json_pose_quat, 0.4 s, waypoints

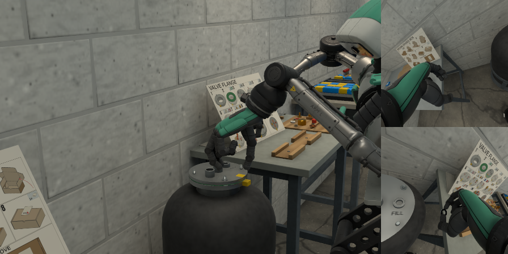R 470 -208 109, 0 0 -100, 76 -65 0, 7, tips 17 30 108, 18 60 107, 6 45 63, -10 43 56, -22 42 51. L 340 400 231, 0 -1 -100, -99 -17 1, 44, tips 15 -17 125, 24 -76 125, 6 -77 125, -10 -40 66, -22 -39 60. Base. Camera 42 1298 567, 39 -88 -26, -92 -40 -3
{"right": {"position": [0.470, -0.208, 0.109], "rotation": [0.002, -0.907, -0.420, 0.000], "gripper": 0.007, "thumb": [0.017, 0.030, 0.108], "index": [0.018, 0.060, 0.107], "middle": [0.006, 0.045, 0.063], "ring": [-0.010, 0.043, 0.056], "little": [-0.022, 0.042, 0.051]}, "left": {"position": [0.340, 0.400, 0.231], "rotation": [0.005, 0.765, -0.644, 0.001], "gripper": 0.044, "thumb": [0.015, -0.017, 0.125], "index": [0.024, -0.076, 0.125], "middle": [0.006, -0.077, 0.125], "ring": [-0.010, -0.040, 0.066], "little": [-0.022, -0.039, 0.060]}, "base": [0.000, 0.000, 0.000]}

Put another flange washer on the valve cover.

{"right": {"position": [0.470, -0.209, 0.109], "rotation": [0.003, -0.907, -0.421, -0.001], "gripper": 0.000, "thumb": [0.017, 0.033, 0.106], "index": [0.019, 0.055, 0.105], "ring": [-0.010, 0.044, 0.055], "little": [-0.021, 0.042, 0.051]}, "left": {"position": [0.339, 0.399, 0.231], "rotation": [0.004, 0.765, -0.644, 0.001], "ring": [-0.010, -0.040, 0.067], "little": [-0.021, -0.040, 0.059]}, "base": [0.001, 0.055, 0.036]}
